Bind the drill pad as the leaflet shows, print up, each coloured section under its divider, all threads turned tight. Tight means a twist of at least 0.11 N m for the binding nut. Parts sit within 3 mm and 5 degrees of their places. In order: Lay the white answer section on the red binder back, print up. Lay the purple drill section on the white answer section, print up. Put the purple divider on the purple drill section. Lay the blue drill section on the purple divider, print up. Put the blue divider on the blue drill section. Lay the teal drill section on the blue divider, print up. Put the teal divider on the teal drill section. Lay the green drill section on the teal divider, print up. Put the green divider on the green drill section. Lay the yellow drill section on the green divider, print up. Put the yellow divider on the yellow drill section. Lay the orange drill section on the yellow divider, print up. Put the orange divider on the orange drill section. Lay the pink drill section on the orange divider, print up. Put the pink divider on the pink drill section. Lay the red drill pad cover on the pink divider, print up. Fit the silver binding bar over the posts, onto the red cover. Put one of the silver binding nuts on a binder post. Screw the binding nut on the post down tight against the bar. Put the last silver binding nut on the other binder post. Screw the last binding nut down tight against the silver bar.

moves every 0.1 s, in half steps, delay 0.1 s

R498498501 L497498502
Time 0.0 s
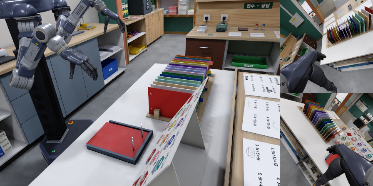C528 R427586459500600500600500495096t515488623i521606624m504606625r487607622l472604602e348589468 L451559572500600501400500505096t515512623i521394624m504394625r487393622l472396602e372560559

B501501498
R498498504 B503502492
L499500503 B507504484
B510506475
B514509467
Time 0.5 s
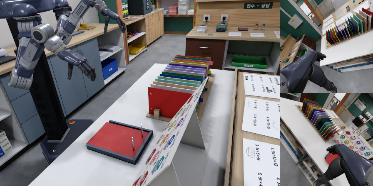C528 R424586457500600500600500490096t515488623i521606624m504606625r487607622l472604602e346589469 L453559568500600501400500510096t515512623i521394624m504394625r487393622l472396602e374559559

B517511460
B520512453
B522513447
B525515441
B528516435
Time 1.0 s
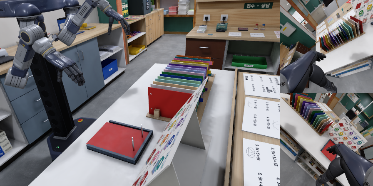C528 R412586447500600500596500472096t515488623i521606624m504606625r487607622l472604602e337589473 L462559551500600501404500528096t515512623i521394624m504394625r487393622l472396602e382560557

B530517430
B531518426
B533518422
B534519420
B535519418
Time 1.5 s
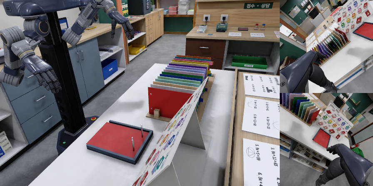C528 R391586437500600500584500446096t515488623i521606624m504606625r487607622l472604602e326589483 L467559523500600501416500554096t515512623i521394624m504394625r487393622l472396602e392560551

B535520418
B535520418
B535520418
B534519419
B533518422
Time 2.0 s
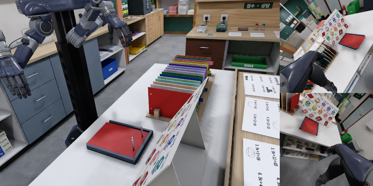C528 R365586433500600500564500423096t515488623i521606624m504606625r487607622l472604602e318589497 L464560492500600501436500577096t515512623i521394624m504394625r487393622l472396602e401560541

B532518426
B530517430
B528516434
B525515440
R499498503 B523514446
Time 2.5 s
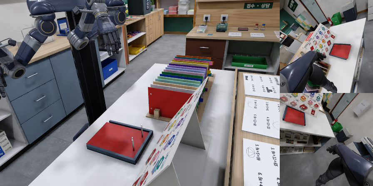C528 R343586436500600500542500409096t515488623i521606624m504606625r487607622l472604602e314589510 L454560467500600501459500591096t515512623i521394624m504394625r487393622l472396602e406560531

B520512452
B517510459
B513508467
B510506475
B507505483
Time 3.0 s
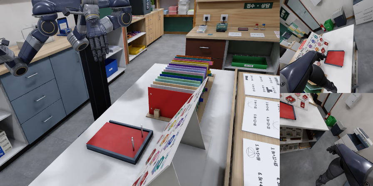C528 R331586440500600500528500404096t515488623i521606624m504606625r487607622l472604602e313589518 L446560455501600501472500596096t515512623i521394624m504394625r487393622l472396602e407560525

B504503491
hold
hold
hold
hold
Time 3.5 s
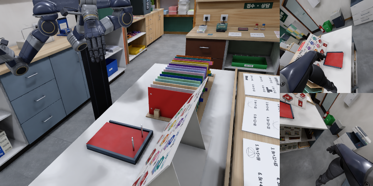C528 R330586441500600500527500404096t515488623i521606624m504606625r487607622l472604602e314589519 L445559454501600500474500596096t515512623i521394624m504394625r487393622l472396602e408560525

hold
hold
Li499500500m500507500r500502500
Li497500500m500533494r500520501l501508504
Li495500500m501555473r501552487l503537506
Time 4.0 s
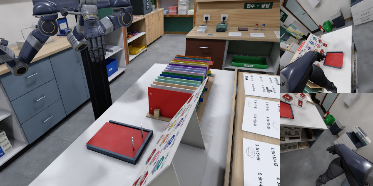C528 R330586441500600500527500404096t515488623i521606624m504606625r487607622l472604602e314589519 L445560454500600501474500596096t515512623i520394624m504406625r488399622l472397603e408560525

Lm502550457r502562457l507561486
Li497500500m502527461r502541448l506552460
Lr502513462l504525456
Lm500502493r501501488
Lm500500495r500500498l501500492
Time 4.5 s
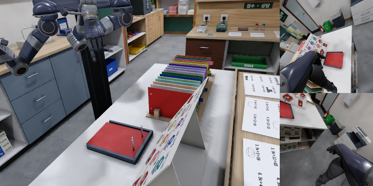C528 R330586441500600500527500404096t515488623i521606624m504606625r487607622l472604602e314589519 L445560454501600501474500596071t515512623i515395624m506457578r490460569l479461565e408560525

L502496503t500496501i500508501r500499497l500500495
R504498502 L504476502t500488501i500516501
R509498499500498500500 L507460500t500487501i500515501
R523498491500496500500 L519466496496500500500t500487500i500513500r500500499
R537500480500492500500 L534484487492500498500t500488500i500513500
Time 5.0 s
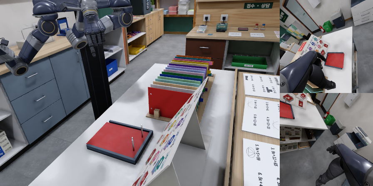C528 R333586440500600500528500404096t515488623i521606624m504606625r487607622l472604602e314589517 L447554453501600499474501596049t515498624i515413625m506456575r490459566l478461560e409555522

R558500468500488500500 L553500480484502496500t500487500i500512500
R575502458498486501500 L569512476474502495500t500487500i500512500
R588502453498482501500 L582522473464502491500t500489500i500512500e521548497
R596502450499480498500 L588526472457504490500t500491500i500512500
R595504449499482498500 L591532477454504490500t499491500i500511500
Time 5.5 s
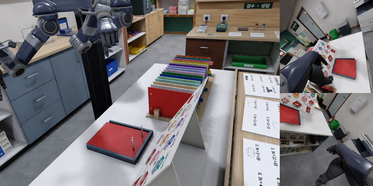C528 R353587428500600500542500409096t515488623i521606624m504606625r487607622l472604602e318585504 L465557444506596473477527593021t515480624i515432625m506456574r490460566l478461560e414565519

R597506448498482501500 L593536480456504489500t500490500i500505500
R597504448498480501500e528474437 L595540484460506491500t500489500i500504500
R597504448497480499500e533472439 L596544490466510494500t501496499i501507499
R596504446499482498500e542474441 L596546494475512496500t501485495i503520493m500500497r500500498l501499498
R597504448499482498500e551472440 L597544499483514498500t500498499i500502499m500500499r499500500l501500500
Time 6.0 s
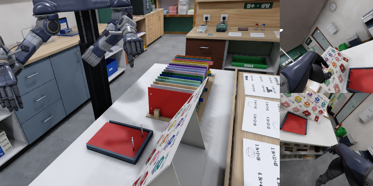C528 R379589412500600501557500418096t515488623i521606624m504606625r487607622l472604602e327579487 L491568438509582443486557581000t516467623i517447624m506456574r490460566l479461559e430584518

R597504448497480499500e554470442 L597544503491518501500t501487496i502508496m500500498r500500499l500500499
R597504448497480499500 L597544508501520502500t499504502i498490503m500500502r500500501l500500501
R597504448498482501500 L599542511511522503500t500502501i500497501m500500501e606486444
R595504449500482500500 L599542514519526505500t500504502i499496502m500500498r500500498l500499498e618472444
R590502452499482498500 L598538517527528507500t500503501i499495501m500500501r500500501l500500501e632462452
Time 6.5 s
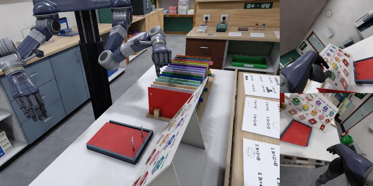C528 R405590397499600501571501430096t515488623i521606624m504606625r487607622l472604602e344569472 L517581440496585447501553585000t515465623i517445624m506456573r490460565l479461559e457583505

R579500456497484499500 L595538519535530507500m500500501r500500501l500500501e637456466
R561500466497490499500 L582534517540532509500i499496501e636448478
R544498476499494498500 L565532513545534509500
R524498486499496498500 L542528508546534508500
R509498495 L523524503544530507500
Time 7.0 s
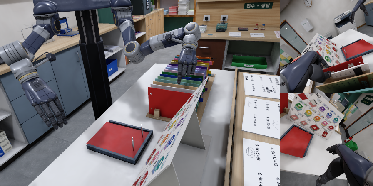C528 R421591388500600501578501437096t515488623i521606624m504606625r487607622l472604602e359561465 L537591444478597487527519594004t515467624i515439625m506456574r490460566l478461560e491570500

L509518499535524505500
L501514497525518504500
L497510499514512501500
L498506501505506501500
L498502501
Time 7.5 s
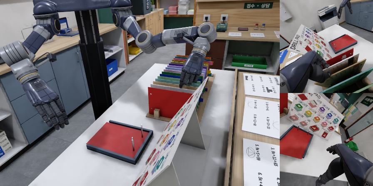C528 R421591388500600500578500437096t515488623i521606624m504606625r487607622l472604602e359561465 L538595444475596511541500591004t515467624i515439625m506456574r490460566l478461560e503561502

L497500502500500500500
hold
hold
hold
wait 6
R499498505 L498498504
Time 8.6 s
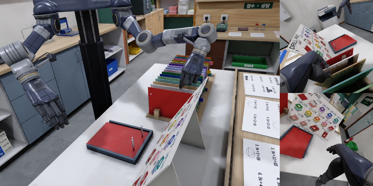C528 R421591388500600500578500437096t515488623i521606624m504606625r487607622l472604602e359561465 L538595444475596511541500591004t515467624i515439625m506456574r490460566l478461560e503561502

hold
R498498504
hold
L498498504
hold
L498496501
L502492499499498498500
L506488499498498497500e508498505
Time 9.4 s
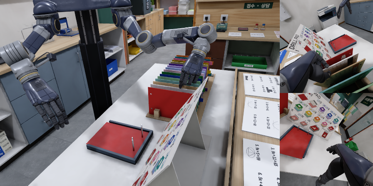C528 R421591388500600500578500437096t515488623i521606624m504606625r487607622l472604602e359561465 L538595444475596511541500591004t515467624i515439625m506456574r490460566l478461560e502561502

L508486498495498496500e514504508
L511484498495498496500e516504511
L511480496494498494500e520504514
L513476495494498494500e524502516
L510476494494498494500e526504520
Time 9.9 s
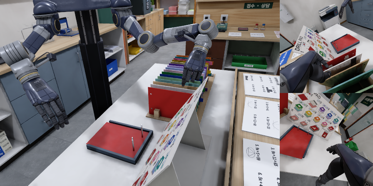C528 R421591388500600500578500437096t515488623i521606624m504606625r487607622l472604602e359561465 L541591443479598507539502592004t515467624i515439625m506456574r490460566l478461560e507562505

L506478494494498494500e528506520
L501482495495500496500e527504521
L500486496496500498500e529502522
L495490496e529502525
L490496499500502500500e529500525
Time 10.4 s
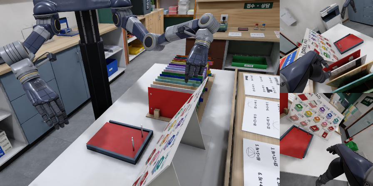C528 R421591388500600500578500437096t515488623i521606624m504606625r487607622l472604602e359561465 L543586440483598503539504592004t515467624i515439625m506456574r490460566l478461560e514564511

L487500501501504502500e527500526
L486506504502502503500e526500524
L484510505503502505500e523498524
L483512507504502507500e519498521
L484516509504500507500e520498518
